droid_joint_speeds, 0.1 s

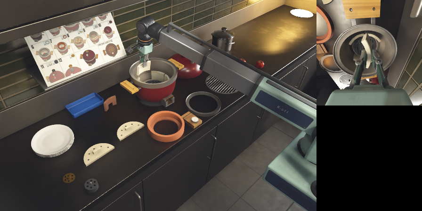R joints -12 101 217 217 -2 -93 -77, 939 185 253, 14 0 -99, 99 -1 14, 13. Torso joints 715. Base. Camera -44 955 1028, 56 -50 -65, -67 -75 0

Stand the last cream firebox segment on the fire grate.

[0.17, -0.14, 0.088, 0.088, 0.04, -0.10, -0.13, 1.00, 0.000, 0.000, 0.000, 0.00]
